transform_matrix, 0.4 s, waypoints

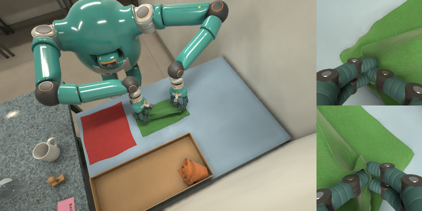R 465 111 43, 31 9 -94, 76 -62 19, 0, tips 0 -8 146, 12 4 147, -12 4 147. L 453 306 47, 32 5 -95, -44 -88 -19, 0, tips 0 5 144, 12 2 144, -12 -5 147. Base. Camera 804 137 833, -44 7 -89, 25 97 -5
right matrix: 0.570 0.759 0.314 0.465 0.777 -0.623 0.094 0.111 0.267 0.190 -0.945 0.043; gripper: 0.000; thumb: 0.000 -0.008 0.146; index: 0.012 0.004 0.147; middle: -0.012 0.004 0.147
left matrix: 0.839 -0.441 0.318 0.453 -0.479 -0.877 0.046 0.306 0.259 -0.191 -0.947 0.047; gripper: 0.000; thumb: 0.000 0.005 0.144; index: 0.012 0.002 0.144; middle: -0.012 -0.005 0.147
base: 0.000 0.000 0.000

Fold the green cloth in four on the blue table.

right matrix: 0.569 0.757 0.321 0.466 0.776 -0.624 0.097 0.111 0.273 0.194 -0.942 0.041; thumb: 0.000 0.009 0.137; index: 0.012 -0.010 0.140; middle: -0.012 -0.010 0.140
left matrix: 0.838 -0.439 0.324 0.455 -0.478 -0.877 0.048 0.307 0.263 -0.195 -0.945 0.044; thumb: 0.000 -0.010 0.136; index: 0.012 0.010 0.140; middle: -0.012 0.009 0.140
